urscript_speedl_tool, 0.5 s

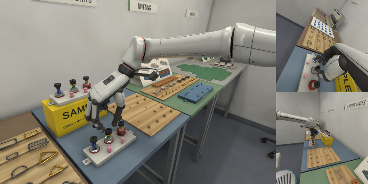R -95 349 461, -1 100 1, -88 0 -47, 28, tips 22 42 176, 33 91 178, 9 91 177, -14 57 94, -30 55 85. Camera 441, 2 42 91, 100 -5 0

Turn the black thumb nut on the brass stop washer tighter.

speedl(in_tool([0.000, -0.002, 0.040, 0.00, 0.00, -0.13]), a=5)
rq_move(203)
set_thumb([0.000, 0.000, 0.000])
set_index([0.000, 0.000, 0.000])
set_middle([0.000, 0.000, 0.000])
set_ring([0.000, 0.000, 0.000])
set_little([0.000, 0.000, 0.000])
